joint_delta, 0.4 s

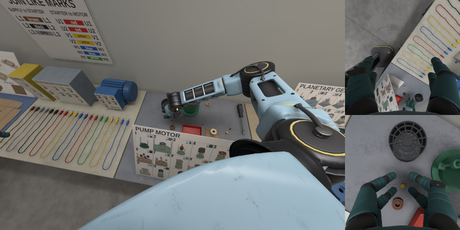R joints 74 46 -110 101 -132 56 -10, 492 -200 60, 34 -3 -94, -10 -100 0, 25, tips 18 -20 131, 19 21 131, -19 20 131, -19 -21 131. L joints 136 83 -123 113 -80 100 29, 398 383 354, 0 0 -100, 100 0 0, 112, tips 19 66 131, 19 -66 131, -19 -66 131, -19 66 131. Torso joints 849. Base. Head -26 57. Camera 116 -29 685, 49 -24 -84, -43 -90 0

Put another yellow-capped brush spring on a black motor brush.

R463466482439470456518499i500500500m500501500r500500500 L499501499501499499500500 T501 B500500500 E501500
